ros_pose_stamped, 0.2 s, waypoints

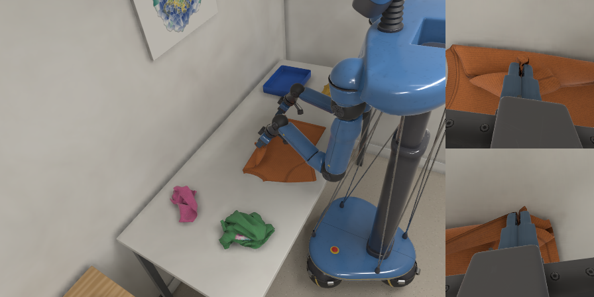R 569 -191 862, 52 0 -85, -1 -100 0, 4. L 527 108 899, 57 0 -82, 0 -100 0, 5. Base. Camera -176 1172 2086, 49 -55 -68, -82 -54 -16
right_pose: {position: {x: 0.5690, y: -0.1908, z: 0.8619}, orientation: {x: -0.962, y: 0.003, z: -0.272, w: 0.001}}
right_gripper: {position: 0.0041}
left_pose: {position: {x: 0.5274, y: 0.1080, z: 0.8993}, orientation: {x: -0.955, y: 0.000, z: -0.296, w: 0.001}}
left_gripper: {position: 0.0045}
base: {forward: 0.0000, left: 0.0000, turn_left: 0.000}

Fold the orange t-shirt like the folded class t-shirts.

right_pose: {position: {x: 0.5617, y: -0.1911, z: 0.8559}, orientation: {x: -0.955, y: 0.003, z: -0.296, w: 0.000}}
right_gripper: {position: 0.0000}
left_pose: {position: {x: 0.5094, y: 0.1085, z: 0.8838}, orientation: {x: -0.955, y: 0.000, z: -0.297, w: 0.001}}
left_gripper: {position: 0.0000}
base: {forward: -0.0001, left: 0.0003, turn_left: 0.000}
